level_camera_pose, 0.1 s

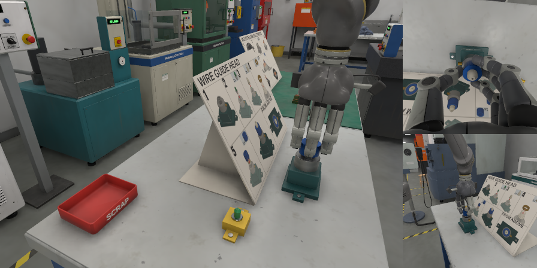R 251 273 498, 0 100 0, -42 0 -91, 37, tips 0 -26 175, 30 13 174, 0 34 179, -30 13 174. Base. Camera 1236, 0 46 89, 100 0 0
R563568374500600500458500409037t500500500i500500500m500500500r500500500 B500500500

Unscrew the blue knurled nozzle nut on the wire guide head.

R562569374500600500503500400022t500522492i500499500m500473492r500498499
